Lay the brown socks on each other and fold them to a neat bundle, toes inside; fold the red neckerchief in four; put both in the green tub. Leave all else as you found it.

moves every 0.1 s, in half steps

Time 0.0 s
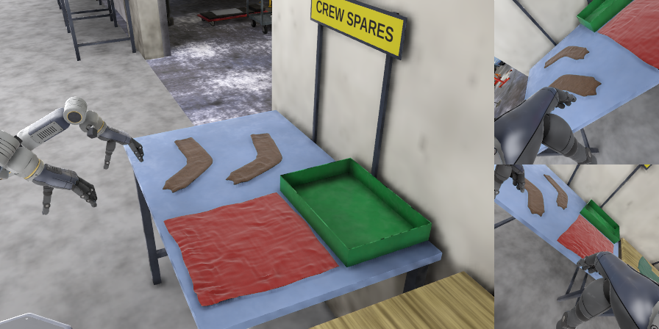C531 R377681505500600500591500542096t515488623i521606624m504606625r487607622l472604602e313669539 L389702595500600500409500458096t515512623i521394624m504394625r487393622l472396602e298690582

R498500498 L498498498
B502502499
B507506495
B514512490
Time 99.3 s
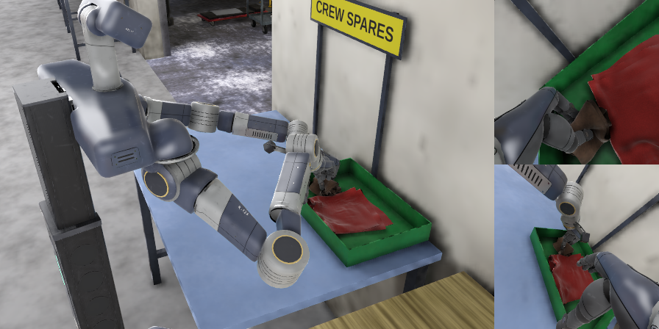C531 R540687528504600508545491589096t515488623i521606624m504606625r487607622l472601604e512663428 L561724589500600500408500461012t524477625i522448626m505451626r487453622l473451609e460661592

hold
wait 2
Ll500499500
Lt493473492i498509496m499500498r499491502l497491502
Lt491498499i500482502m499477502r498477503l497479503
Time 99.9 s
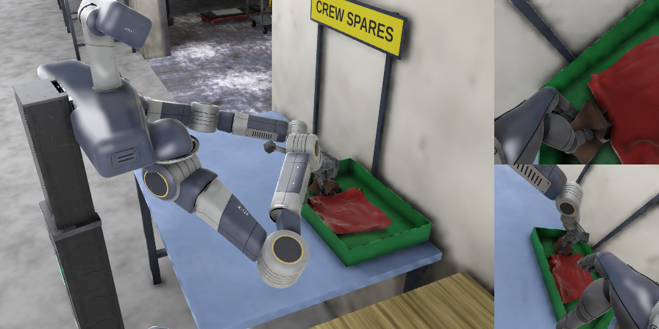C531 R540687528504600508545491589096t515488623i521606624m504606625r487607622l472601604e512663428 L561724589500600500408500462012t524477625i522447626m505451626r487452622l473451609e460661593

Lt491518500i499468500m499459501r499462501l499461500
Lt492524499i499471498m501467498r500466499l502467498
Lt495525498i499473495m501480496r502479497l502481497
Lt497517497i500487497m500492497r502490498l502491497
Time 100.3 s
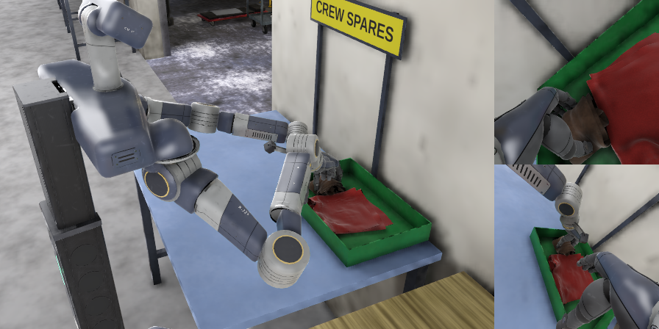C531 R540687528504600508545491589096t515488623i521606624m504606625r487607622l472601604e512663428 L561725589500600500408500462062t515493625i521416627m504413627r486415623l471413610e460661592

Lt500504499i500495499m500497499
Lt501497501i500501501
Li500502501
hold
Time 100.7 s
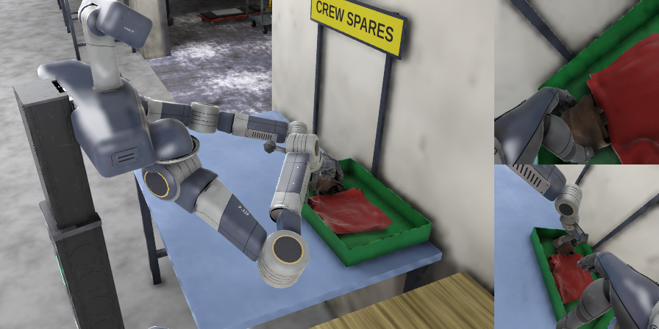C531 R540687528504600508545491589096t515488623i521606624m504606625r487607622l472601604e512663428 L561725589500600500408500462075t515499624i521408625m504409625r488409622l473409609e459661593

hold
Lt500499500
hold
L496496502
hold
L496498502
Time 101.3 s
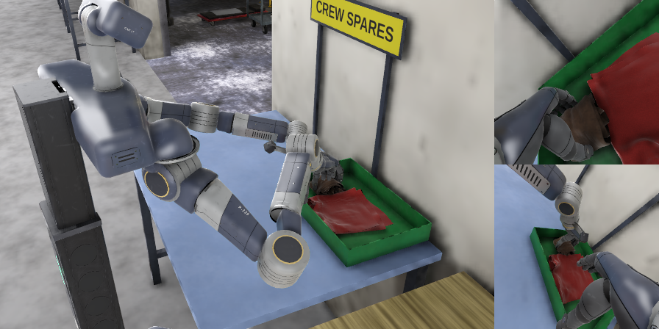C531 R540687528504600508545491589096t515488623i521606624m504606625r487607622l472601604e512663428 L561725589500600500408500462073t515497624i521409625m504409625r488409622l473409609e459661593

hold
hold
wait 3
L496476500t500508500i500492500m500492500r500492500l500492497
L496450500t500515499i500488500m500485501r500485500l500490495
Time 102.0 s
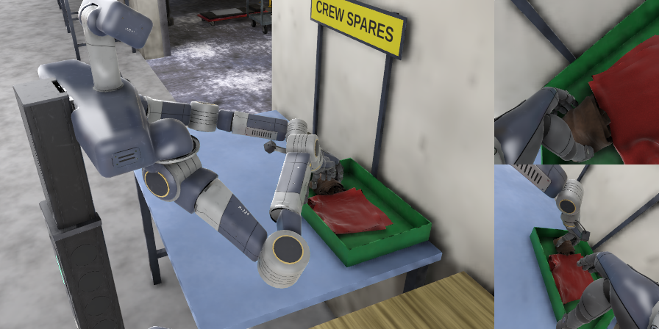C531 R540687528504600508545491589096t515488623i521606624m504606625r487607622l472601604e512663428 L561721589500600500408500462081t515501625i521404625m504405625r488405622l473406607e459661593

L494424500m500486500e499466522
L486410503i500493499l500493496e495460530
L462414506l499493497e480470545
L438426509r500499500e461482558
